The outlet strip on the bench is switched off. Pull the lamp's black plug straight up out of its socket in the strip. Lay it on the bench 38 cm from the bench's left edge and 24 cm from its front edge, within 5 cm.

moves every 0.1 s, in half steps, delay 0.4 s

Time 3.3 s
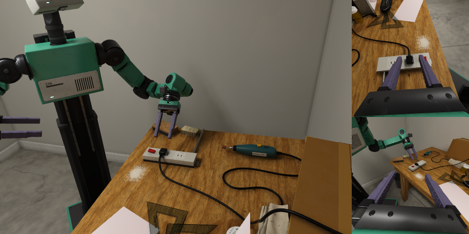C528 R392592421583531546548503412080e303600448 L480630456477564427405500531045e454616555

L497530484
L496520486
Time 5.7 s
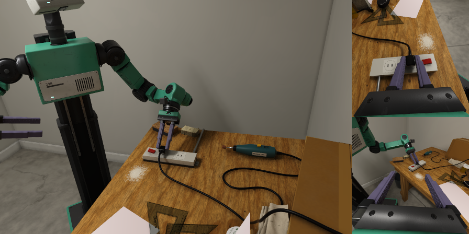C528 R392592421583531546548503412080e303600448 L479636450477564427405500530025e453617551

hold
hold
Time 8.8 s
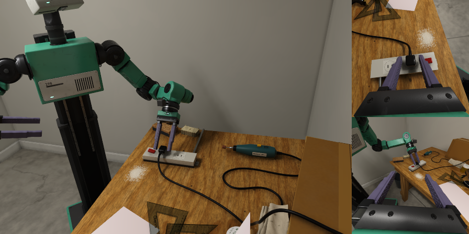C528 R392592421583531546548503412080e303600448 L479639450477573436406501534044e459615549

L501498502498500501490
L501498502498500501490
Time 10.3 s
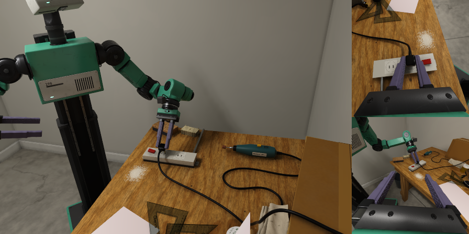C528 R392592421583531546548503412080e303600448 L480636449477573435406500534025e460614548

hold
hold
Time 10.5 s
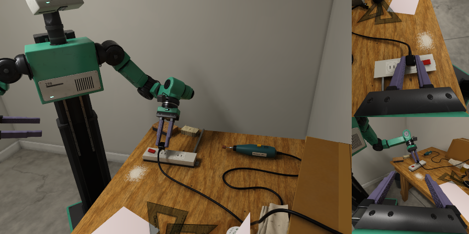C528 R392592421583531546548503412080e303600448 L480635449477573435406500534025e461614548

hold
L507498495498496501500
L518498486496490500500
L538498471491482499500
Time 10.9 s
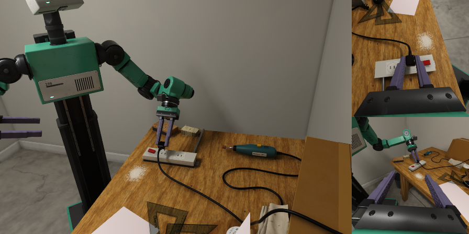C528 R392592421583531546548503412080e303600448 L479634449477573436406500534025e461614548

L555496459489476500500e497510468
L568496450486470502500e498512460
L574496445485466500500e499510457
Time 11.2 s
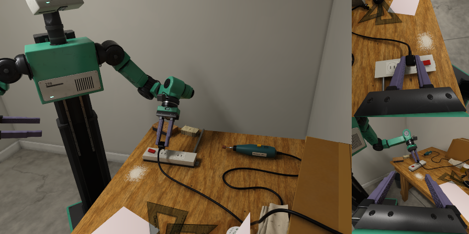C528 R392592421583531546548503412080e303600448 L481634449478572435405500532025e461614547

L579498440485464500500e500508454
L581498440487464499500e502504447
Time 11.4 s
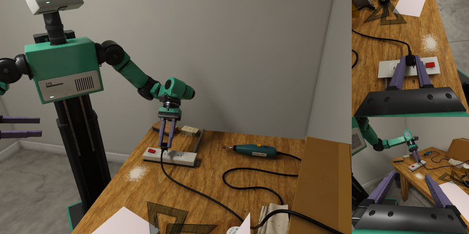C528 R392592421583531546548503412080e303600448 L485634445483570431403501525025e461615544

L586504437488464498500
L587508435490462498500
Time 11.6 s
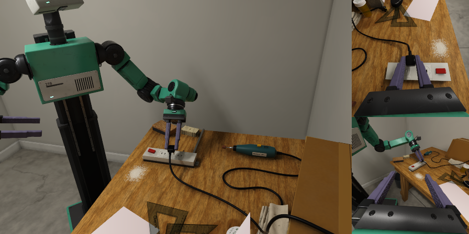C528 R392592421583531546548503412080e303600448 L493634439490567426401501514025e461616540

L589512434492462497500
L586512435495464498500
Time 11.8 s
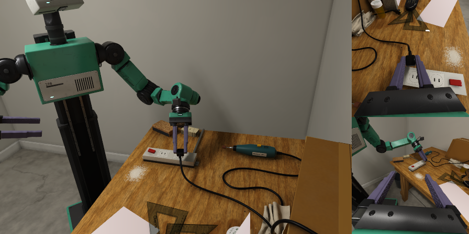C528 R392592421583531546548503412080e303600448 L501634433499563422400501502025e461616534

L572510445495468498500
L551510457495474498500
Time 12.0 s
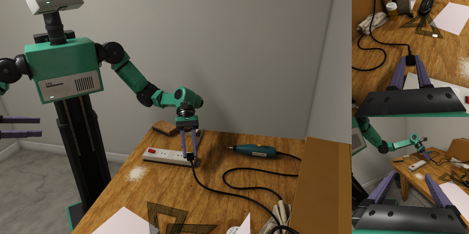C528 R392592421583531546547503412080e303600448 L510635426509560421401500489025e462616527

L521508474497482497500e491494465
L493506488497488499500
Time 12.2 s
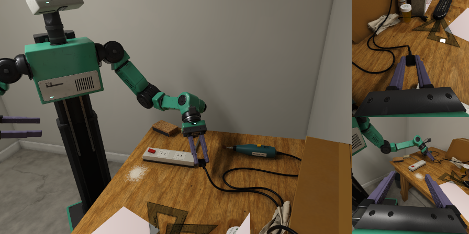C528 R392592421583531546547503412080e303600448 L519637418519558421403500476025e464613520

L460504502
L432506514500502500500
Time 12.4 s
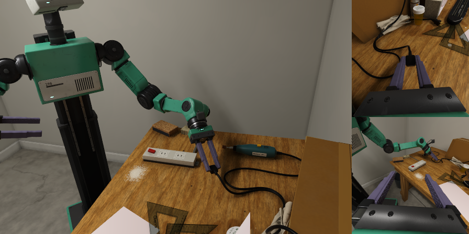C528 R392592421583531546547503412080e303600448 L526638413528557423406500466025e465611514

L412508518500506500500
L404508519500508500500
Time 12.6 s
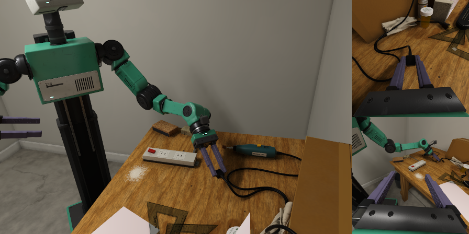C528 R392592421583531546548503412080e303600448 L528639410532556424408500461025e463612513

L400506521500508500500e454532539
L402506520500508500500e453528537
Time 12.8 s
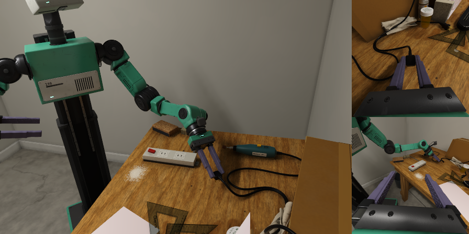C528 R392592421583531546548503412080e303600448 L522640410533556424408500460025e460615516

L415508519500508500500e459520532
L431508516
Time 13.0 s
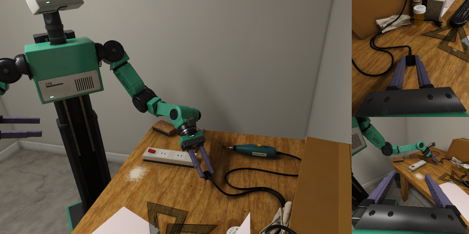C528 R392592421583531546548503412080e303600448 L513641412532556423408500462025e455619521

L455512511
L478514505
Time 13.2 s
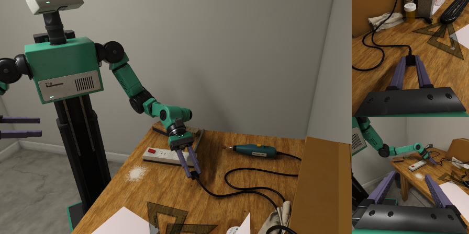C528 R392592421583531546548503412080e303600448 L503641414530556423407501464025e450622525

L493510503498502501500
hold
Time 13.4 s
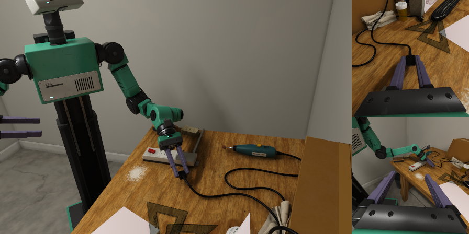C528 R392592421583531546548503412080e303600448 L494642416529556422406501466025e446624528

hold
hold
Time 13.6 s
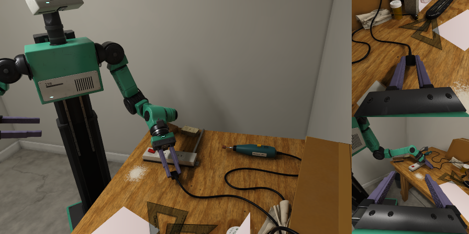C528 R392592421583531546548503412080e303600448 L490644417528556422406501467025e445624529

hold
hold
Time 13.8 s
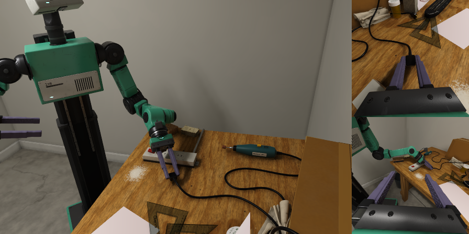C528 R392592421583531546548503412080e303600448 L490645417528555421406500467025e445624530

L500498500
hold
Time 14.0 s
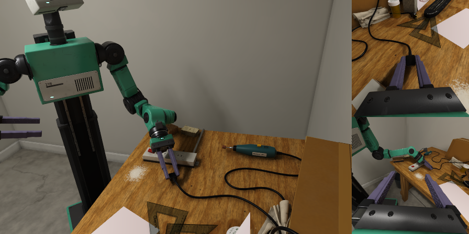C528 R392592421583531546548503412080e303600448 L490645417527555421406500467025e445624530

L501498502
hold
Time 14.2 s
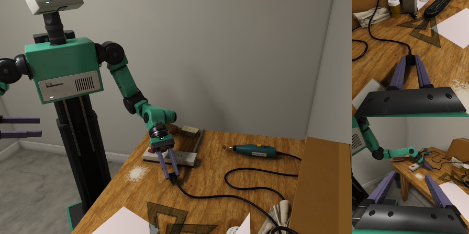C528 R392592421583531546548503412080e303600448 L490645417527555421406500467025e445624530

hold
L501498502500500500519
hold
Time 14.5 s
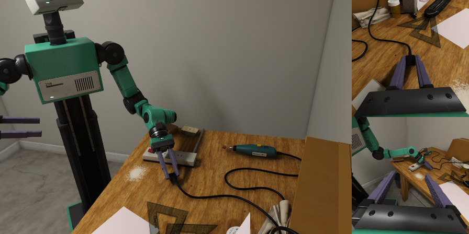C528 R392592421583531546548503412080e303600448 L490645417527555421405500467025e445624530

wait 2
L499496503
L497488508
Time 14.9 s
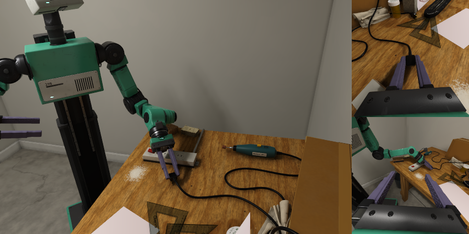C528 R392592421583531546548503412080e303600448 L490645417527555421405500467026e445624530

L495474515
L491452525
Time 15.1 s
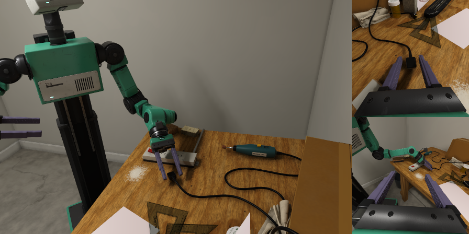C528 R392592421583531546548503412080e303600448 L490645417527555421405500467044e445624530

L488434533
L486426539
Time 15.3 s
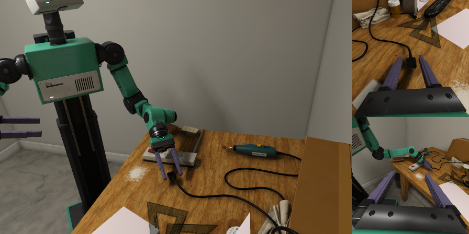C528 R392592421583531546548503412080e303600448 L490644417527555421405500467044e445624530

L488428538
L490444528
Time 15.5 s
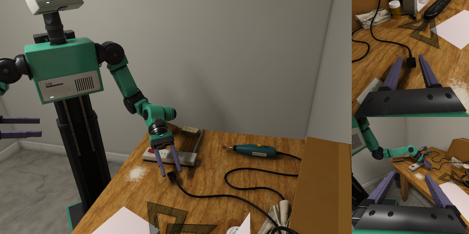C528 R392592421583531546548503412080e303600448 L489639420527555421406500467044e445624532

L495464519
L498482510
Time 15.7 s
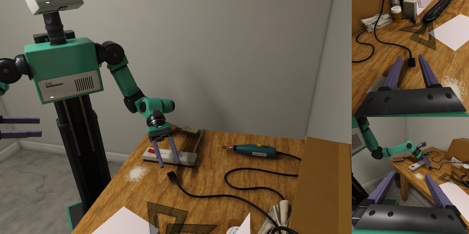C528 R392592421583531546548503412080e303600448 L488632424528555421406500467044e445624534

hold
hold
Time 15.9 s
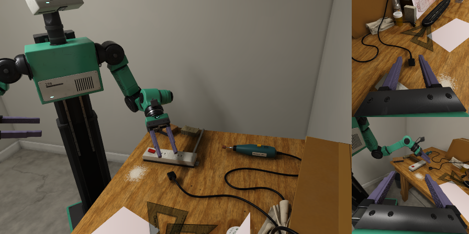C528 R392592421583531546548503412080e303600448 L486625427527555421406500467044e446623535

hold
hold
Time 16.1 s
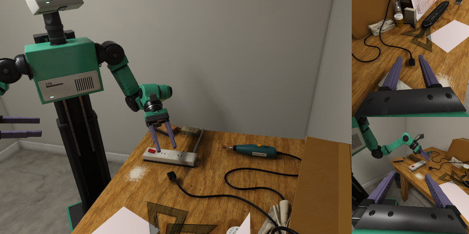C528 R392592421583531546548503412080e303600448 L486623428527555421406500467044e447623535

hold
hold
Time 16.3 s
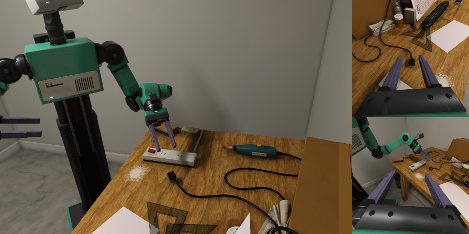C528 R392592421583531546548503412080e303600448 L486623428527555421406500467044e447623535

hold
hold
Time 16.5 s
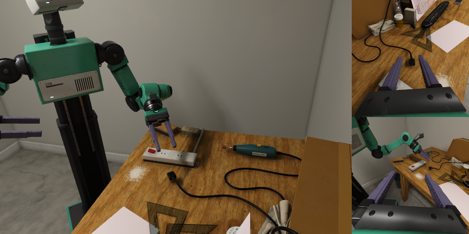C528 R392592421583531546548503412080e303600448 L486623428527555421406500467044e447623535

hold
hold
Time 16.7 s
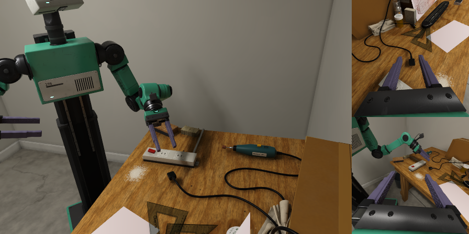C528 R392592421583531546548503412080e303600448 L486623428527555421406500467044e447623535

hold
hold
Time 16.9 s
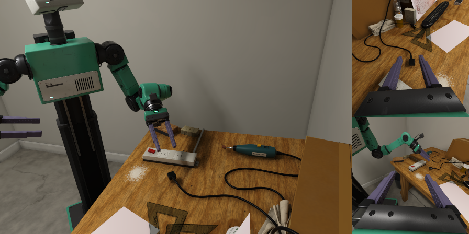C528 R392592421583531546548503412080e303600448 L486623428527555421406500467044e447623535

done
